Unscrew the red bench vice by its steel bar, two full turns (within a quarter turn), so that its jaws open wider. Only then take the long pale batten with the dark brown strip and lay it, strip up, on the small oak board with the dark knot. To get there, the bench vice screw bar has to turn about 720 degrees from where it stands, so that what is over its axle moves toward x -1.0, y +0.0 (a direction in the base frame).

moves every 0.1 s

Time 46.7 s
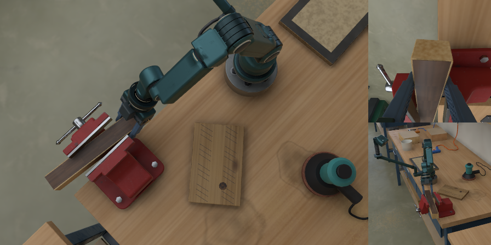C579 R463734293462588471560499420045

hold
R505502496500503500500
hold
hold
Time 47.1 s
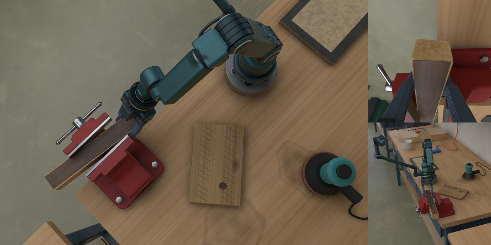C579 R463734293462588471559500420045

R505502497500503499500
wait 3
R504500498501502499500
R504499498
R504497498502501498500
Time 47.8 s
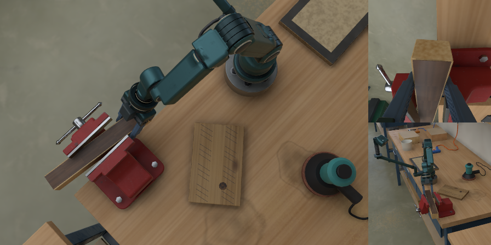C579 R463734292462588472559499419045

R504496499
R504495499
hold
hold
R503495499
